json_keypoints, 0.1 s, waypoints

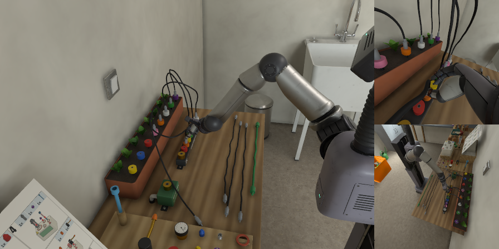R 593 -331 92, 60 5 -80, 9 -100 0, 22, tips 13 22 104, 20 57 105, 5 56 105, -8 34 55. Base. Camera 325 628 808, 23 -80 -56, -97 -24 -5
{"arm": {"points": [520.3, -337.9, 187.3, 590.9, -310.6, 91.8, 594.7, -352.0, 91.8], "thumb": [12.5, 22.4, 104.2], "index": [20.3, 57.3, 105.5], "middle": [5.0, 55.8, 105.3], "ring": [-8.2, 33.6, 54.9]}, "base": [0.0, 0.0, 0.000]}

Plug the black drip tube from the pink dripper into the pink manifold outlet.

{"arm": {"points": [458.9, -330.0, 181.0, 549.3, -304.8, 103.3, 550.0, -347.0, 102.0], "thumb": [12.6, 22.5, 104.4], "index": [20.1, 56.5, 105.0], "middle": [4.9, 55.9, 105.2], "ring": [-8.2, 33.5, 55.3]}, "base": [0.0, 0.2, 0.000]}
